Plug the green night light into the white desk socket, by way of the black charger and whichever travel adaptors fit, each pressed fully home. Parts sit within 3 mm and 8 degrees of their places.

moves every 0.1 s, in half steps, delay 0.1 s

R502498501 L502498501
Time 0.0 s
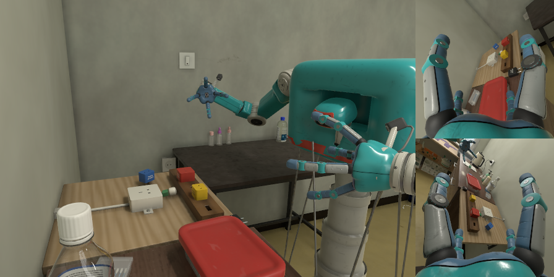C515 R500531528504507400401510496126t500427623i572500623m500572623r428500623e562557595 L549540374433507574574503567126t500573623i573500623m500427623r427500623e651564346

Ri502500499r498500499
Ri509500496r491500496
Ri512500494r488500494
Ri520500487r480500487 L500498500
hold
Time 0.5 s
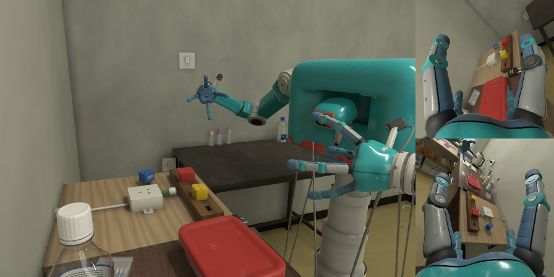C515 R500531528504507400401510496126t500427623i582500619m500572623r418500619e563557595 L549540374433507574574503567126t500573623i573500623m500427623r427500623e651564346

hold
Ri506500496r494500496
hold
Rt500501500m500499500
R500494496505502498500t500509500m500491500
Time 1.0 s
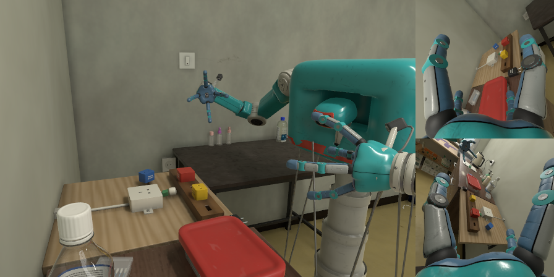C515 R500531528504507400401510496126t500427623i596500609m500572623r404500609e563557595 L549540374433507574574503567126t500573623i573500623m500427623r427500623e651564346

R499490491510506495500t500512500m500488500
R496492475519512490500t500511500m500489500
R493498455530518483500t500508499m500490499
R489510438537522480500t500506500m500490500
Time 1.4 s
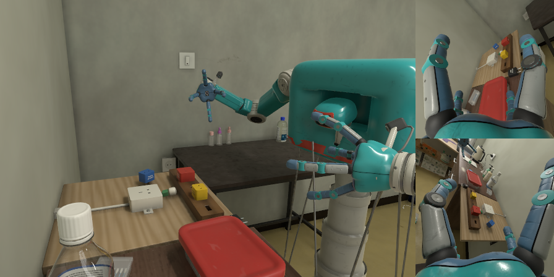C515 R500530526500515401401515502109t500439623i596500608m500561624r404500608e562553598 L549540374433507574574503567126t500573623i573500623m500427623r427500623e651564346

R486526429538526478500t500505500m500489500
R484538423536526479500t500506500m500488500
R484544422535526481500t500507500m500489500e447388510
R486542429529526485500t500508500m500489500e443380498
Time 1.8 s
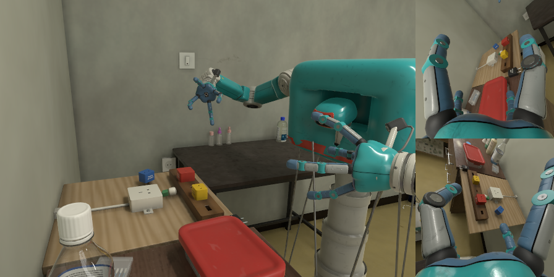C515 R496536511488542410407526525089t500446623i596500608m500548623r404500608e555535603 L549540374433507574574503567126t500573623i573500623m500427623r427500623e651564346

R490536441523522489500t500508500m500495500e444388485
R490532452521518491500t500507500m500495500e445418475
R490530458518518492500t500507500e444460466
R490530458518518492500e443512464 Le497498501
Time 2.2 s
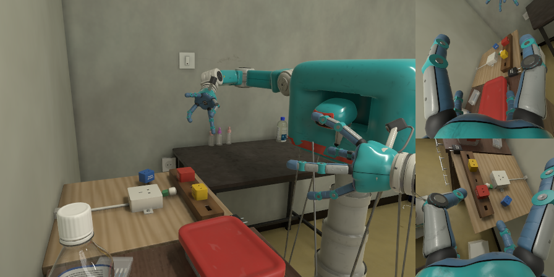C515 R493545497479560423415528545070t500456623i596500608m500539623r404500608e543512600 L549540374433507574574503567126t500573623i573500623m500427623r427500623e651564346

R490530458518518492500t500505500e438552455
R488536451518520492500t500504499i499500501m500493498r501500501e433566445
R488544442522526491500t500502500i501500500m500500499r499500500e424574423
R484550434526530493500m500501500
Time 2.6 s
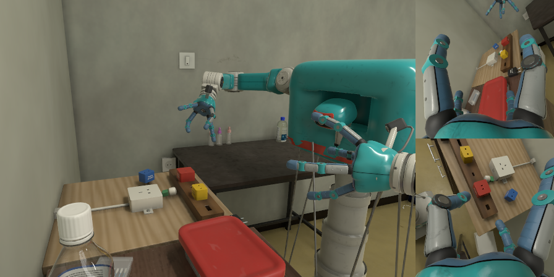C515 R491553488473571435424526560060t500462623i596500609m500536623r404500609e530520590 L549540374433507574574503567126t500573623i573500623m500427623r427500623e650565346

R483554432528534493500
R484556434528534493500
R486554441527534495500
R488552453525532496500
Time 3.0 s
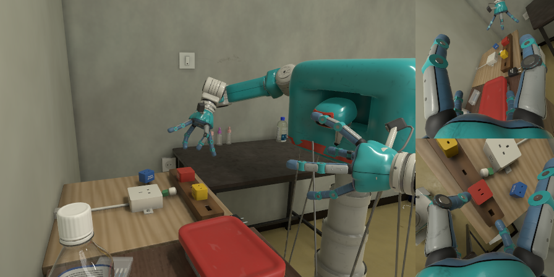C515 R486567472464585462445514582060t500463623i596500609m500537623r404500609e511536560 L549540374433507574574503567126t500573623i573500623m500427623r427500623e651564346

R490546464522528498500
R494534476518524498500
R496522488511516500500
R498510495506508500500
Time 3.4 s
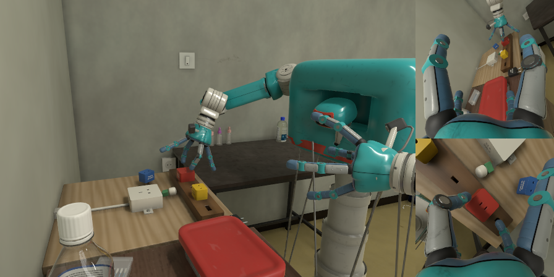C515 R484577466461590483463502593061t500463623i595500609m500537623r405500609e508540546 L549540374433507574574503567126t500573623i573500623m500427623r427500623e651564346

R500502500
R502498501500502500500
R502498501
hold
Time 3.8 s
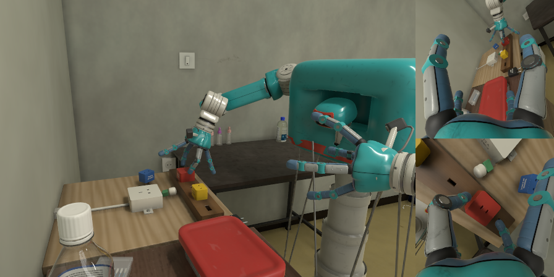C515 R484578466460590485465500594061t500463623i595500609m500537623r405500609e508541545 L549540374433507574574503567126t500573623i573500623m500427623r427500623e651564346

hold
hold
R502496501
hold
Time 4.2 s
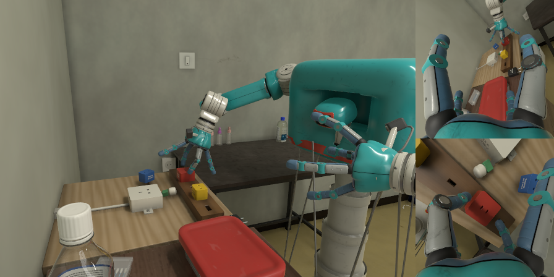C515 R484578465460590485465500594061t500463623i595500609m500537623r405500609e508541545 L549540374433507574574503567126t500573623i573500623m500427623r427500623e650564346

hold
hold
R501502503
R501508503
R501514503
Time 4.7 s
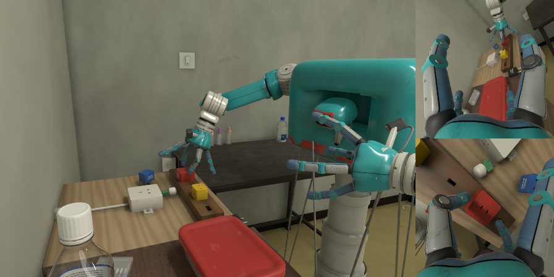C515 R484579466460590485465500594061t500463623i595500609m500537623r405500609e508541545 L549540374433507574574503567126t500573623i573500623m500427623r427500623e650564346

R500518500503500499500
R498514499
R498508499
hold
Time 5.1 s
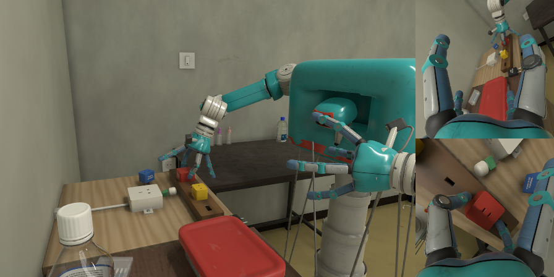C515 R483582466461591486465499594061t500463623i595500609m500537623r405500609e509542545 L549540374433507574574503567126t500573623i573500623m500427623r427500623e651564346

hold
hold
Rt500509500i501500499m500492500r499500499
Rt500503499m500495499
Rt500512496i499500501m500483495r501500501
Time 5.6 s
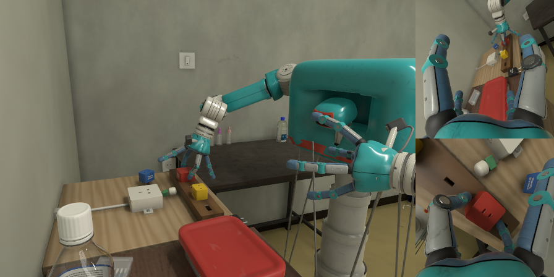C515 R483582466461591486465499594057t500465623i595500609m500536623r405500609e509542545 L549540374433507574574503567126t500573623i573500623m500427623r427500623e651564346

Rt500505500i501500499m500495500r499500499
Rt500499501m500501501
R500498500t500508498i500500499m500487497r500500499
Rt500518492i498500502m500473487r502500502
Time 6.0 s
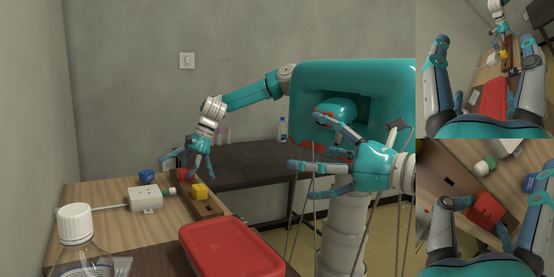C515 R484582466461591486465499594047t500470623i595500610m500530623r405500610e509542545 L549540374433507574574503567126t500573623i573500623m500427623r427500623e651564346

Rt500525488i495500504m500466481r505500504
R502494501t500523489i495500504m500468482r505500504
R502486501t500525488i495500504m500467481r505500504
R500474500i495500503r505500503
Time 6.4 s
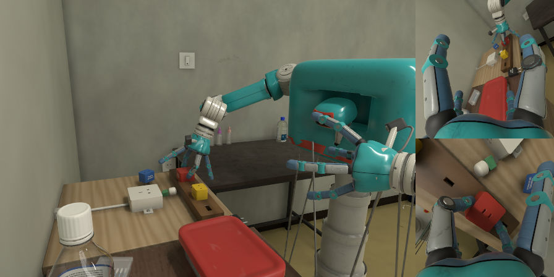C515 R483582466461591486465499594043t500471622i589500614m500527622r411500614e508542544 L549540374433507574574503567126t500573623i573500623m500427623r427500623e651564346

R498462499
R493454491
R482450480i495500503m500466481r505500503
R466456464
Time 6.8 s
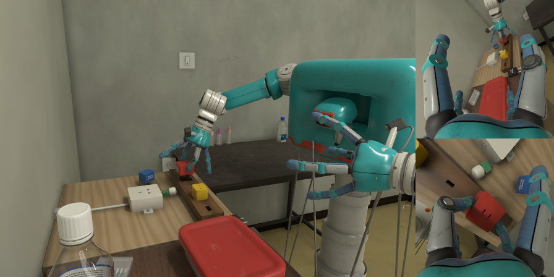C515 R482575465460591486465499594043t500472622i585500617m500527622r415500617e507539543 L549540374433507574574503567126t500573623i573500623m500427623r427500623e650564346

R452464452i494500503r506500503
R446476444
R443484440499500502500
R444492443i497500501r503500501
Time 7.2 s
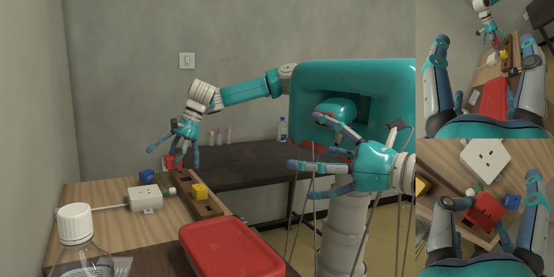C515 R471568453461591487465499594043t500472622i578500621m500527622r422500621e504533529 L549540374433507574574503567126t500573623i573500623m500427623r427500623e651564346

R447498446
R454504451
R462510460
R471514470497500501500
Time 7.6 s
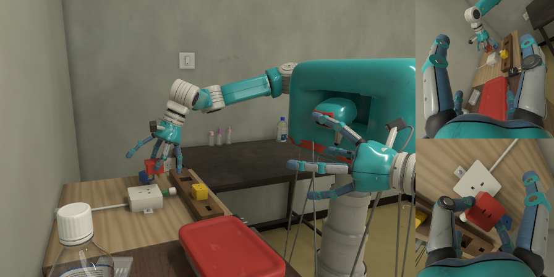C515 R460569442461591487465499594043t500472622i576500621m500527622r424500621e504530516 L549540374433507574574503567126t500573623i573500623m500427623r427500623e651564346

R480518480
R490516488
R496510494
R499504497
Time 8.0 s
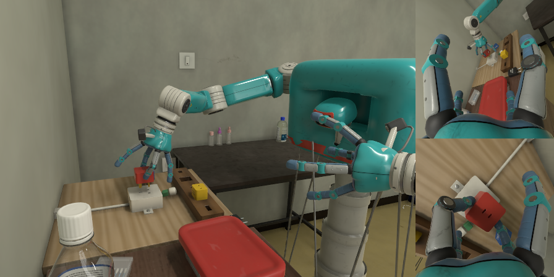C515 R456573438461591486465500594043t500472622i576500621m500527622r424500621e505531512 L549540374433507574574503567126t500573623i573500623m500427623r427500623e651564346

hold
hold
hold
R504498501
R506500500
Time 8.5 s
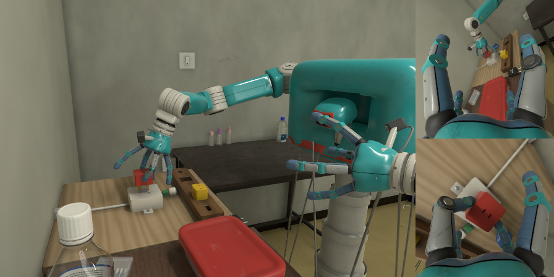C515 R456573438460591486465500594043t500472622i576500621m500527622r424500621e505531512 L549540374433507574574503567126t500573623i573500623m500427623r427500623e650564346

R506504500502500501500
R504506501
R502506501
R502506501
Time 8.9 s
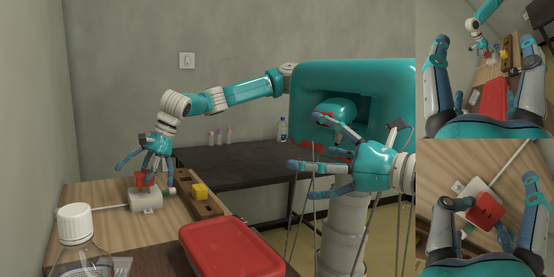C515 R457575438460591486465499594043t500472622i576500621m500527622r424500621e506532512 L549540374433507574574503567126t500573623i573500623m500427623r427500623e650564346

hold
hold
hold
R499496502501500496500
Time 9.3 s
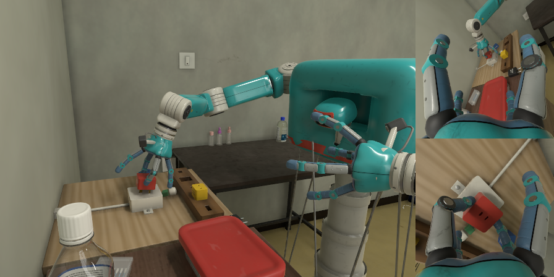C515 R457576438460591486465499594043t500472622i576500621m500527622r424500621e506532512 L549540374433507574574503567126t500573623i573500623m500427623r427500623e650564346

R496496500503500491500
R493496497504500484500
R493496497505500481500
R494498498506500485500
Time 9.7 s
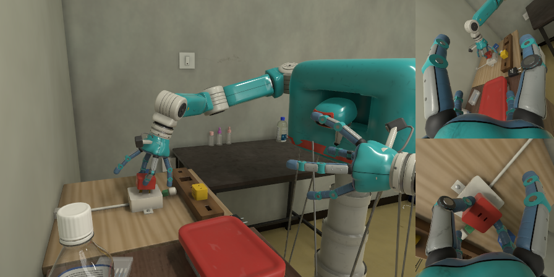C515 R456576437467593488465500594043t500472622i576500621m500527622r424500621e506530508 L549540374433507574574503567126t500573623i573500623m500427623r427500623e651564346

R498502499503500493500
R499504502501500496500
R499506502
R500506500
